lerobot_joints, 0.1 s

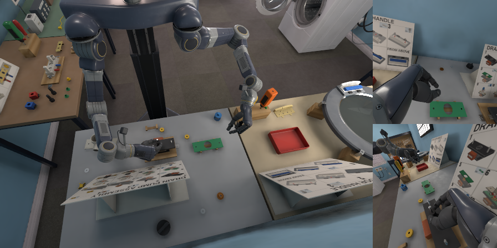R joints 24 33 -40 75 79 -87 -12, 436 -2 97, -59 50 -63, 65 76 0, 6, tips 16 32 124, 16 60 125, 7 45 63, -10 43 56, -22 41 51. L joints 98 76 -100 97 117 -36 9, 472 346 171, 19 -71 -68, -97 -26 0, 0, tips 15 -37 125, 16 -56 126, 6 -44 75, -10 -40 66, -22 -39 59. Torso joints 584. Base. Camera 790 44 863, -49 13 -86, 21 98 3
{"right_j1.pos": 24.4, "right_j2.pos": 32.6, "right_j3.pos": -40.5, "right_j4.pos": 75.5, "right_j5.pos": 79.2, "right_j6.pos": -86.9, "right_j7.pos": -11.9, "right_grip.pos": 6, "right_thumb_x.pos": 15.9, "right_thumb_y.pos": 31.5, "right_thumb_z.pos": 124.0, "right_index_x.pos": 16.1, "right_index_y.pos": 60.2, "right_index_z.pos": 125.1, "right_middle_x.pos": 6.6, "right_middle_y.pos": 44.9, "right_middle_z.pos": 62.8, "right_ring_x.pos": -10.4, "right_ring_y.pos": 42.7, "right_ring_z.pos": 55.9, "right_little_x.pos": -21.8, "right_little_y.pos": 41.3, "right_little_z.pos": 51.0, "left_j1.pos": 97.9, "left_j2.pos": 76.3, "left_j3.pos": -99.5, "left_j4.pos": 96.9, "left_j5.pos": 117.0, "left_j6.pos": -36.2, "left_j7.pos": 8.9, "left_grip.pos": 0, "left_thumb_x.pos": 15.2, "left_thumb_y.pos": -37.3, "left_thumb_z.pos": 124.7, "left_index_x.pos": 16.0, "left_index_y.pos": -55.7, "left_index_z.pos": 125.8, "left_middle_x.pos": 6.4, "left_middle_y.pos": -43.5, "left_middle_z.pos": 74.5, "left_ring_x.pos": -9.9, "left_ring_y.pos": -40.1, "left_ring_z.pos": 65.8, "left_little_x.pos": -21.5, "left_little_y.pos": -39.1, "left_little_z.pos": 59.4, "t1.pos": 583.6, "forward.pos": 0.0, "left.pos": 0.0, "turn_left.pos": 0.0}

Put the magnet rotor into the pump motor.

{"right_j1.pos": 24.4, "right_j2.pos": 32.6, "right_j3.pos": -40.4, "right_j4.pos": 75.3, "right_j5.pos": 79.3, "right_j6.pos": -86.9, "right_j7.pos": -12.0, "right_grip.pos": 0, "right_thumb_x.pos": 17.0, "right_thumb_y.pos": 42.7, "right_thumb_z.pos": 120.9, "right_index_x.pos": 17.2, "right_index_y.pos": 50.4, "right_index_z.pos": 122.0, "right_middle_x.pos": 6.5, "right_middle_y.pos": 44.4, "right_middle_z.pos": 63.0, "right_ring_x.pos": -10.2, "right_ring_y.pos": 42.2, "right_ring_z.pos": 55.9, "right_little_x.pos": -21.4, "right_little_y.pos": 41.3, "right_little_z.pos": 51.0, "left_j1.pos": 97.9, "left_j2.pos": 76.3, "left_j3.pos": -99.5, "left_j4.pos": 96.9, "left_j5.pos": 117.0, "left_j6.pos": -36.2, "left_j7.pos": 8.9, "left_grip.pos": 0, "left_thumb_x.pos": 15.3, "left_thumb_y.pos": -37.3, "left_thumb_z.pos": 124.8, "left_index_x.pos": 16.5, "left_index_y.pos": -55.6, "left_index_z.pos": 125.9, "left_middle_x.pos": 6.4, "left_middle_y.pos": -43.6, "left_middle_z.pos": 74.6, "left_ring_x.pos": -9.9, "left_ring_y.pos": -40.2, "left_ring_z.pos": 66.4, "left_little_x.pos": -21.2, "left_little_y.pos": -39.1, "left_little_z.pos": 59.9, "t1.pos": 583.6, "forward.pos": 0.2, "left.pos": -0.2, "turn_left.pos": 0.0}
